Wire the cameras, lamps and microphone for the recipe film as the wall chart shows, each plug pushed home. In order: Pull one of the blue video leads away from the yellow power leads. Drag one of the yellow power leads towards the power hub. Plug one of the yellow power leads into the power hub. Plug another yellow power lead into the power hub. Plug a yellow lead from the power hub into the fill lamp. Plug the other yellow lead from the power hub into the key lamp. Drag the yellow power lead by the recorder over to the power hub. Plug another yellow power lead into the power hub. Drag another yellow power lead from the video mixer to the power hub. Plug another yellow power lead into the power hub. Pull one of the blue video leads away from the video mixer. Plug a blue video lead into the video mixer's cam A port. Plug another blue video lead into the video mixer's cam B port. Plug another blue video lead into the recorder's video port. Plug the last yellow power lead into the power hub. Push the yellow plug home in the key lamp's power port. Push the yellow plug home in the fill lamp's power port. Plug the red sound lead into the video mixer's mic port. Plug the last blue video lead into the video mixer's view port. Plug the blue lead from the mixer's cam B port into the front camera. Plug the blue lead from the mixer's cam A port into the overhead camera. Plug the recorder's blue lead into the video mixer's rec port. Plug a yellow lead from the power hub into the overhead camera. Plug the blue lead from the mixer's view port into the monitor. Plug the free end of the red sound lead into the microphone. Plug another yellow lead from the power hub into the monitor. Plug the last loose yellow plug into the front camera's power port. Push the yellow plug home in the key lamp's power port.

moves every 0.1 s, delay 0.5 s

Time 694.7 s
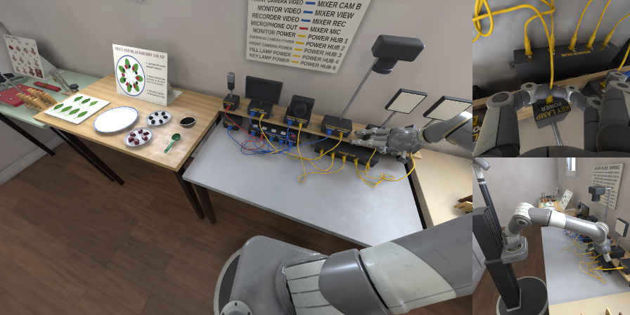C552 R665649385486586549412467533000t500487657i530609670m500508659r470595676e621562273 E516552

Rm500499500
R499498497t500501500r500504496
R497495494
R495491489
R494490485
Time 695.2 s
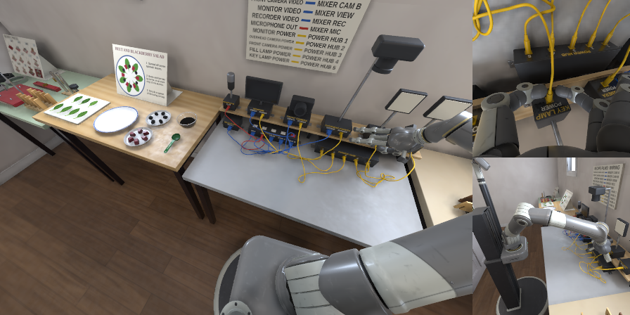C552 R665649385486586549411467533016t500479657i530624658m500519660r470619662e621562273 E516552

R492490480
R489490477t500495500m500505500
R486488473t500487500m500513500
R482486470498501500500t500485501m500515500
R479485465495503499500
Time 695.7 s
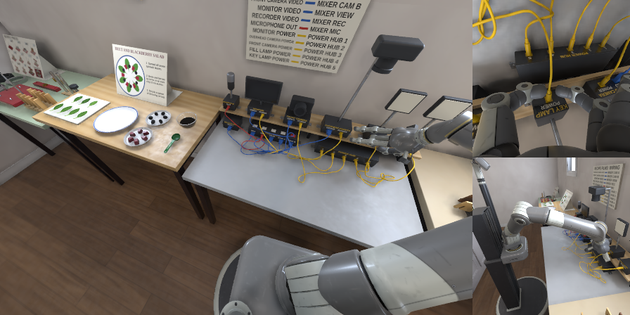C552 R664647382486586549411467533014t500480657i530624657m500518660r470624657e619560270 E516552

R476484463493504498500
R474485462491506498500t500497500
R474487461489507498500
R475492461488507497500
R476496462487507497500
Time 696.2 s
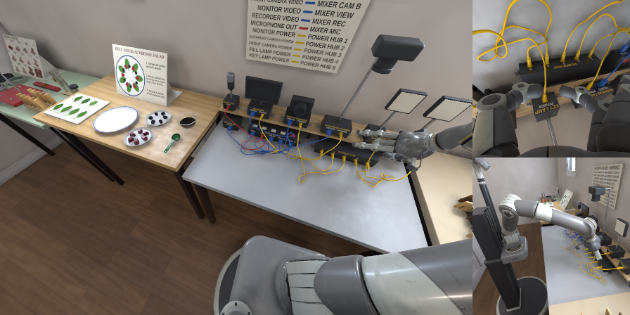C552 R657641368487586549412468534032t500471658i530624657m500527660r470624657e611549259 E516552

R479498467488507498500
R483499475490506499500
R489499484493504499500
R495499492496502500500
hold
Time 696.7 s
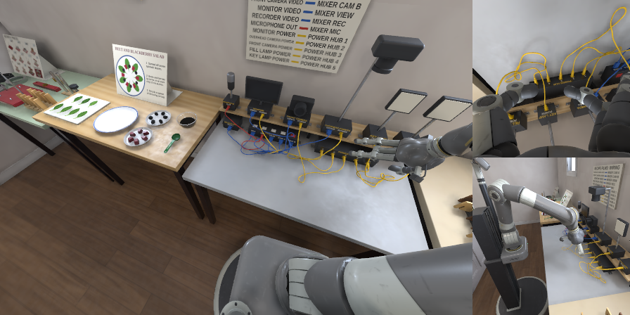C552 R644634347498594535415480549045t500465658i530624657m500533660r470624657e584532255 E516552

hold
R500500500499500500500
hold
hold
hold
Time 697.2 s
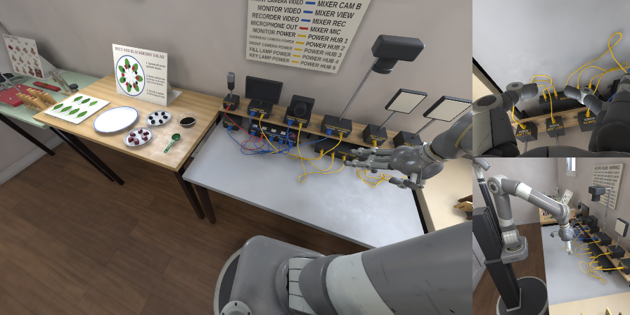C552 R636633334503598521420490559045t500465658i530624657m500533660r470624657e568527257 E516552

hold
hold
hold
hold
hold
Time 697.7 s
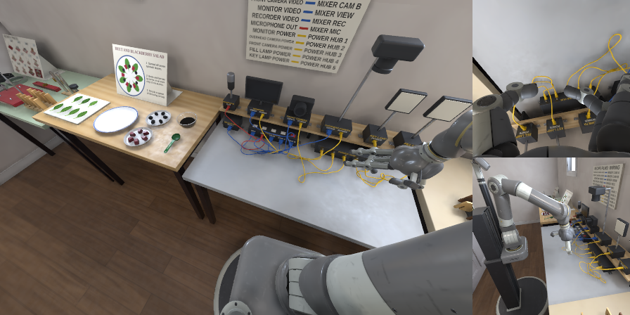C552 R636633334503598519420491559045t500465658i530624657m500533660r470624657e568527257 E516552

hold
hold
hold
hold
hold
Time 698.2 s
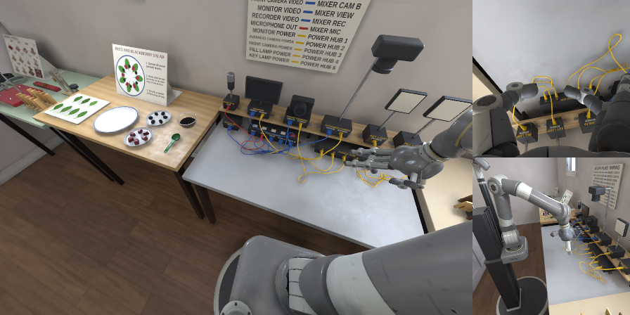C552 R636633334503598519420491559045t500465658i530624657m500533660r470624657e568527257 E516552

hold
hold
hold
hold
hold
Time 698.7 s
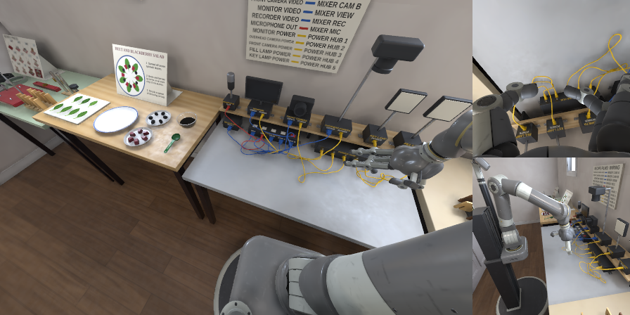C552 R636633334503598519420491559045t500465658i530624657m500533660r470624657e568527257 E516552

done
